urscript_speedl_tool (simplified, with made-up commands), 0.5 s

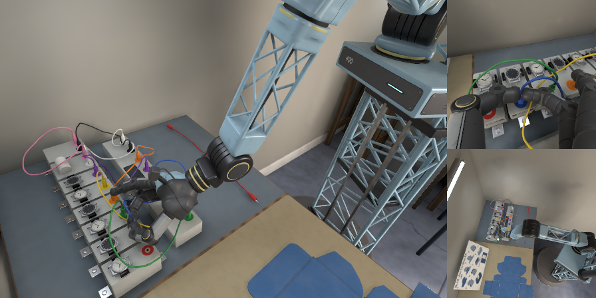R -167 523 365, -78 55 -31, -36 1 93, 0, tips 0 -13 155, 30 96 176, 0 10 157, -30 95 176. Base. Camera 612, 6 61 79, 100 -9 0

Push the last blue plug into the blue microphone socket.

speedl(in_tool([0.061, -0.001, -0.058, 0.01, 0.02, 0.01]), a=5)
rq_move(213)
set_thumb([0.000, -0.055, 0.023])
set_index([0.000, 0.054, -0.037])
set_middle([0.000, 0.081, 0.040])
set_ring([0.000, 0.052, -0.035])
set_base([0.000, 0.000, 0.000])
